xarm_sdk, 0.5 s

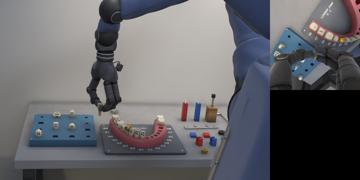R 604 -533 909, 2 -1 -100, -88 48 -2, 5, tips 0 -16 159, 15 9 159, -15 15 161. Base. Camera 94 777 1420, 27 -92 -30, -95 -31 7
arm.set_servo_cartesian([604.5, -533.2, 909.0, -178.6, 0.1, -118.5])
arm.set_gripper_position(30)
arm.move_thumb(0.0, -16.1, 159.0)
arm.move_index(15.2, 9.1, 159.2)
arm.move_middle(-15.2, 14.5, 160.9)
base.move(0.0, 0.0, 0.0)

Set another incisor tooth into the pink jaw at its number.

arm.set_servo_cartesian([485.6, -522.9, 908.4, -179.4, -0.1, -114.1])
arm.set_gripper_position(0)
arm.move_thumb(0.0, -12.7, 157.1)
arm.move_index(15.2, 9.2, 159.1)
arm.move_middle(-15.2, 9.4, 158.7)
